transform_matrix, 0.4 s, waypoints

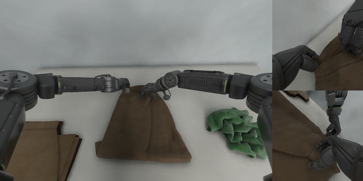R 548 -63 825, 1 4 -100, 34 94 4, 49, tips 12 8 105, 18 70 105, 3 70 105, -11 71 102, -23 72 92. L 616 51 821, 9 -20 -97, -96 24 -14, 0, tips 9 -43 100, 18 -49 105, 1 -51 106, -10 -44 103, -24 -45 92. Base. Head 0 49. Camera 133 0 1368, 66 0 -75, 0 -100 0
right matrix: -0.941 0.337 0.010 0.548 0.338 0.941 0.036 -0.063 0.002 0.037 -0.999 0.825; gripper: 0.049; thumb: 0.012 0.008 0.105; index: 0.018 0.070 0.105; middle: 0.003 0.070 0.105; ring: -0.011 0.071 0.102; little: -0.023 0.072 0.092
left matrix: -0.263 -0.960 0.093 0.616 -0.949 0.240 -0.203 0.051 0.173 -0.141 -0.975 0.821; gripper: 0.000; thumb: 0.009 -0.043 0.100; index: 0.018 -0.049 0.105; middle: 0.001 -0.051 0.106; ring: -0.010 -0.044 0.103; little: -0.024 -0.045 0.092
base: 0.000 0.000 0.000
head: 0.000 0.850

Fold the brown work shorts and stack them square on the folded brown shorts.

right matrix: -0.941 0.338 0.011 0.548 0.338 0.940 0.036 -0.063 0.001 0.038 -0.999 0.821; thumb: 0.013 0.009 0.105; index: 0.018 0.069 0.105
left matrix: -0.263 -0.960 0.093 0.615 -0.949 0.240 -0.203 0.052 0.172 -0.141 -0.975 0.821; thumb: 0.018 -0.070 0.080; index: 0.016 -0.025 0.093; middle: 0.004 -0.037 0.099; ring: -0.010 -0.043 0.102; little: -0.023 -0.045 0.092
